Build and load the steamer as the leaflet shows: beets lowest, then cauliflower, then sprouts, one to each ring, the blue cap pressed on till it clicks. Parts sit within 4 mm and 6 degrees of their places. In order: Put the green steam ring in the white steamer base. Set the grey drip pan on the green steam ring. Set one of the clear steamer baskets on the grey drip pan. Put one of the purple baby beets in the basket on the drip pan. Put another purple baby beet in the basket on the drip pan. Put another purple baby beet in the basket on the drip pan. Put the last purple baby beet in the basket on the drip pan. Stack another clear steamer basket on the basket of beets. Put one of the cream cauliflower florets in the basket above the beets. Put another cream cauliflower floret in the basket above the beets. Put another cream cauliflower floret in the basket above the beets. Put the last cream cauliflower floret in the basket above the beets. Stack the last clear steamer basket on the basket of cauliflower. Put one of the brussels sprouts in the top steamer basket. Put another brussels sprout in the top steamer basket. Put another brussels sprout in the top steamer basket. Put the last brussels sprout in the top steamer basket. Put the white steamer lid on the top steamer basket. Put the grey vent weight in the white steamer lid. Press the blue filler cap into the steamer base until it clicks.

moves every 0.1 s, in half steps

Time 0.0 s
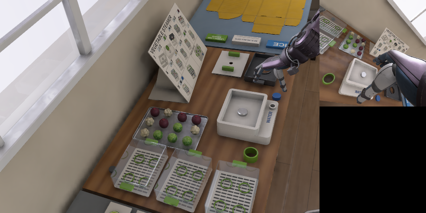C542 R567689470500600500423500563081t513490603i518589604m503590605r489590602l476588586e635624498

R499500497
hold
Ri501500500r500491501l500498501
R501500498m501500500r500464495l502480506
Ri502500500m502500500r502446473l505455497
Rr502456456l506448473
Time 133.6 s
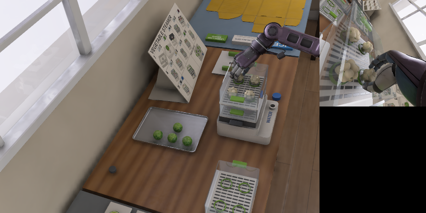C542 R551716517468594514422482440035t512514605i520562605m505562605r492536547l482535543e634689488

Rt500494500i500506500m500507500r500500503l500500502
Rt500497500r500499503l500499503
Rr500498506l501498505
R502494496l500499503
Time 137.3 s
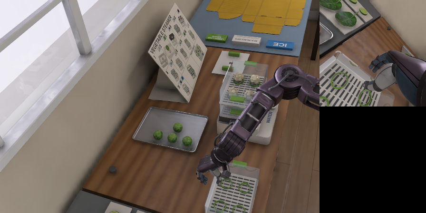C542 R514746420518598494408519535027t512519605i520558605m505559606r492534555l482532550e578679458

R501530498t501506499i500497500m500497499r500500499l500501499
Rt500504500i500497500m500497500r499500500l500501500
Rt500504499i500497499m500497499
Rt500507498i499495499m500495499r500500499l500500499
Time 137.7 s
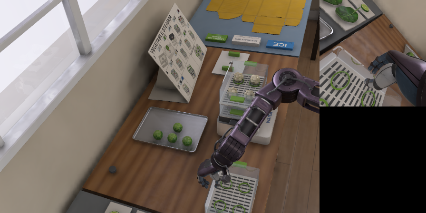C542 R514750420518598494408519535019t513524604i520555605m505556605r491534555l482533550e577682458

Rt500502500i500498500m500499500r501500500l500499500
Rt500502501i500497501m500497501
Ri500497501m500497501r500500501l500500501
Rt500503500i500495500m500495500
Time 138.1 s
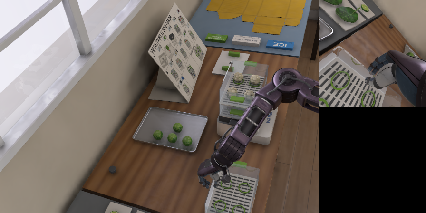C542 R514750420517598494408519535014t513526604i520552605m505553605r492534555l482532550e577682458

Rt500505500i500494500m500495500
Rt500505500i500494500m500495500
Rt500504500i500494500m500495500
Rt500505500i500495500m500495500
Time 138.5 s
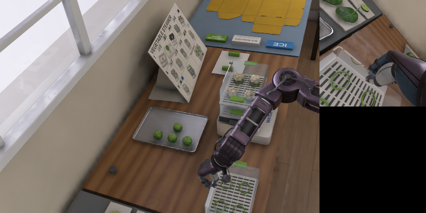C542 R514750420517598494408519535002t513531605i520546606m505546606r492534556l482533550e577682458

Rt500506498i499496498m500498498
Rt502519492i497490495m500493495r500500498l500500498
Rt504530484i496485492m499487492l501500498
Rt505533480i496484491m499487492r500500497
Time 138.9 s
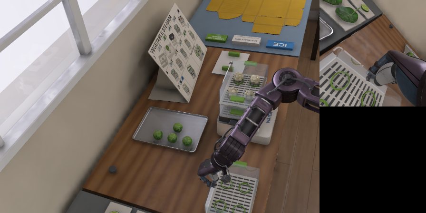C542 R514750420517598494408519535000t513532605i519543606m505544604r492534555l482533549e577682458

Rt505534480i496482491m498487493l501500498
R501496498r500500498
R501476498r500500498l500500498e503480499
R501452498m498486492r500500498l500500498
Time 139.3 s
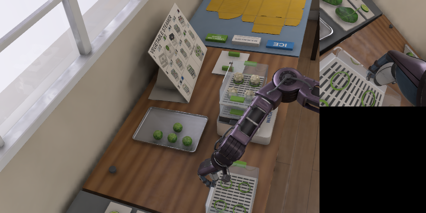C542 R514749420517598494408518535000t513533604i520543606m506544604r492534552l483533547e577681458

R502428496
R502412496500500500500i495483491r500500498l500500498
R501404498
R501402498e514434489
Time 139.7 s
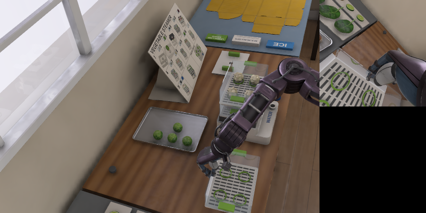C542 R514732420517598494408518535000t512533604i520543606m505543604r492534550l482533545e580672458

R501400498r500501498l500501499e518426484
R503402499e521426481
R505404509e526434485
R507406518e529438489
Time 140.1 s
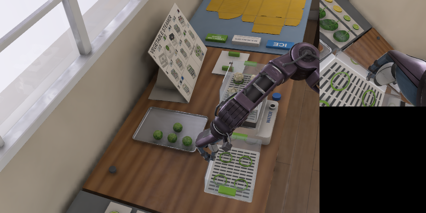C542 R514715420517598494408518535000t512533604i521543606m505543604r492534548l482534544e584657455

R511412535e536446498
R514424552502500501500t506534480m499487493r499501499l500501499e541454505
R519440567e546466516
R523452578502502501500e545482526
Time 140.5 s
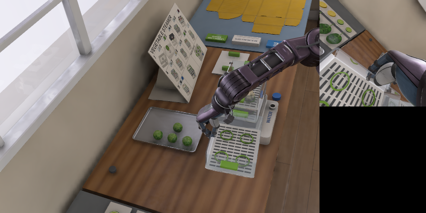C542 R517697431516599495408517535000t513533604i521543606m506544605r491535547l482535543e593647456

R525464583e542496534
R526472586e539504535
R525476587503500499500
R525480587504500500500
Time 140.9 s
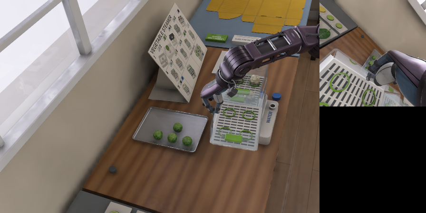C542 R522691450515599495408516536000t513533604i521542605m506544605r491535547l482535543e602647463

R524482589
R525484587502502501500
R527486588502502501500
R527488588e528512521
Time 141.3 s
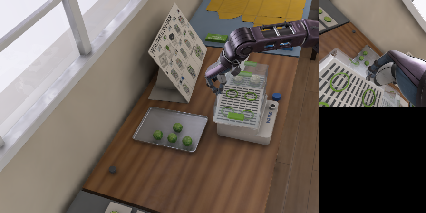C542 R527688469514599496408514537000t513533604i521542605m506544605r491535547l482535543e608651470

R525490587504500500500e523510517
R525490587e519514517
R524494589e512518516
R526494590502502501500e511518514
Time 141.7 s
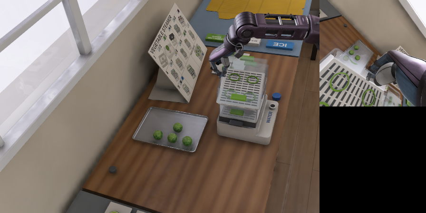C542 R532687488514599498408514537000t513533604i521542605m506544605r491535547l482535543e612654474

R525494587e505516509
R525494583504502500500
R520494568
R516496553t507534480i494483491m498486492r500501500
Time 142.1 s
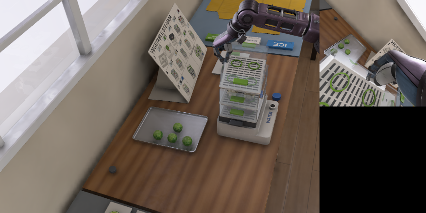C542 R536686506513599499408512538000t513533604i521542605m506544605r491535547l482535543e612657476

R509496528
hold
hold
hold
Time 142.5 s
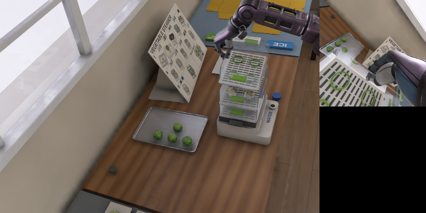C542 R537686510513599500408512538000t513533604i521543606m505543604r491536547l482535543e611658476

R502498496
hold
Ri494482490m499487493
hold
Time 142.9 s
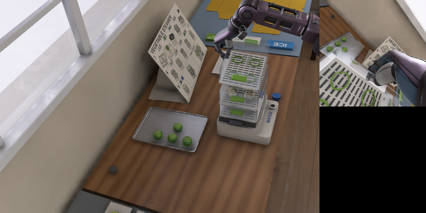C542 R537686510513599500408512538000t513533604i520543606m505543604r491536547l482535543e611658476

hold
R502504496502504496500
R502510496501506494500
R500514496
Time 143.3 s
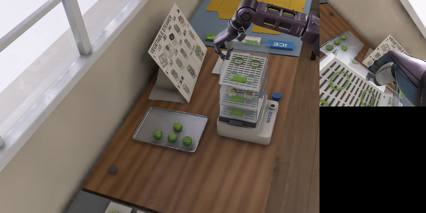C542 R537688510515599500410514541000t513533604i520543605m506544605r491536547l482535543e611658476

R500514496
R502514496501500498500
R504512495
R504506491
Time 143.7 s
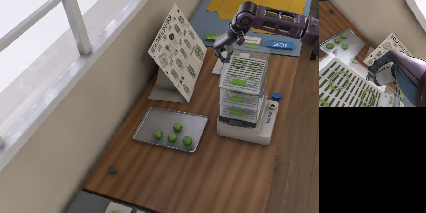C542 R538691510516599500410515541000t513533604i520543605m506544605r491536547l482535543e612660477

R504502486
R501504492496500498500
R499512497493500495500
R497516503492500494500
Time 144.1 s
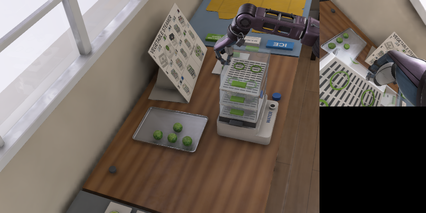C542 R538693509518598497410517540000t513533604i520543605m506544605r491536547l482535543e612660477

R496514505492500494500
R499508502
hold
R502498496
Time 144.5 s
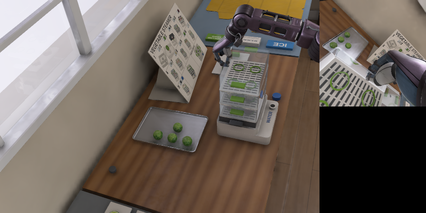C542 R537695510519598494411520540000t513533604i520543605m506543605r491536547l482535543e609662476

hold
hold
Rt505527486i496487494m498490495
Rt501510496i499495498m499497498
R502496496t500499500i500501500m501501500
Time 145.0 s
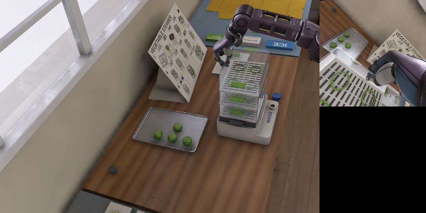C542 R537695510519598494411520540000t513533604i520543606m505544605r491536547l482535543e608662476

R502492496t500497500i500503500m501503500
R502472496t500495500i501507501m501505500e488482488
R499450497t500484499i500517499m501515499r500498502l501498502e478472475
R485438509511504505500t500478499i501523499m500519500r500498503l500498504e467474470
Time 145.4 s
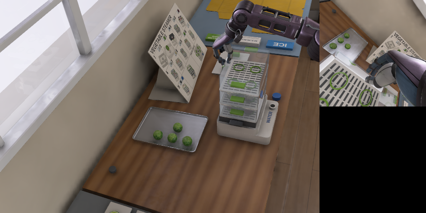C542 R537692510520598494411520540007t513528605i521548606m506547605r491536547l482535543e606659474

R468448523521506511500t500484500i500517499m499518501r500499505l500499503e462486472
R453482538532508516500i499510500r500499504l500500502
R445522546540510518500r500500502l501500501
R451558542537508516500i499501500r500500502l500500501
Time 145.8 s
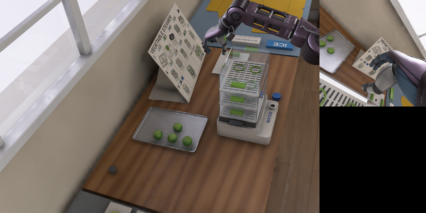C542 R528686518510599513412503547045t513510604i520568605m505567605r491534552l482533547e600658470

R466578529525504513500r500500502l500500501
R484580512512502507500l500500501
R495568502r500500502l501500501
R500540496502500501500l501500501
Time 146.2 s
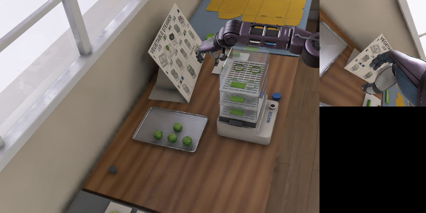C542 R523701523505597524413492549045t513510604i520568605m505568605r491534554l482533548e602664474

Rl500500501
Rl500500501
Rl500500501
B500501500
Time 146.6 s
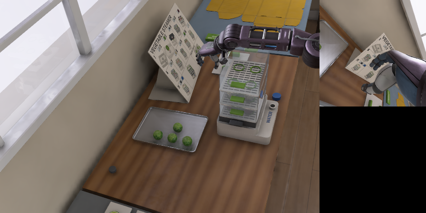C542 R523703523505597525413492549045t513510604i520568605m505568605r491534555l482533549e603665475

B499507500
Rl500500501 B498519500
B496534500
B494546501
